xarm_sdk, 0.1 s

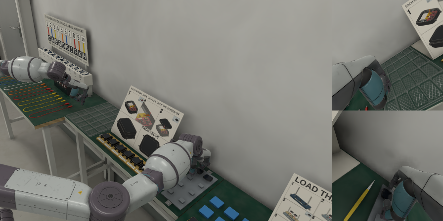R 1006 -320 20, 2 -7 -100, 98 19 0, 22, tips 24 29 133, 25 87 135, 8 55 93. L 668 431 117, 0 0 -100, -98 -21 0, 0, tips 30 -54 100, 26 -60 154, 8 -54 93. Base. Camera 302 -979 868, 51 71 -49, 83 -55 8
right.set_servo_cartesian([1006.2, -319.7, 20.4, 179.9, 3.9, 101.2])
right.set_gripper_position(157)
right.move_thumb(24.3, 28.7, 133.1)
right.move_index(25.0, 87.4, 135.0)
right.move_middle(8.4, 54.6, 92.8)
left.set_servo_cartesian([667.7, 431.1, 117.1, 180.0, -0.1, -78.1])
left.set_gripper_position(0)
left.move_thumb(29.7, -54.2, 99.9)
left.move_index(25.8, -59.5, 153.6)
left.move_middle(8.2, -54.0, 93.4)
base.move(0.0, 0.0, 0.0)

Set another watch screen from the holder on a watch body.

right.set_servo_cartesian([1009.3, -319.7, 11.4, 179.6, 4.1, 101.2])
right.set_gripper_position(160)
right.move_thumb(24.3, 29.1, 133.1)
right.move_index(24.7, 87.8, 135.6)
right.move_middle(8.5, 54.7, 92.1)
left.set_servo_cartesian([668.0, 431.0, 116.8, 180.1, -0.2, -78.2])
left.move_thumb(29.9, -54.6, 100.1)
left.move_index(26.4, -59.3, 153.6)
left.move_middle(8.1, -53.8, 93.0)
base.move(0.1, 0.0, 0.0)
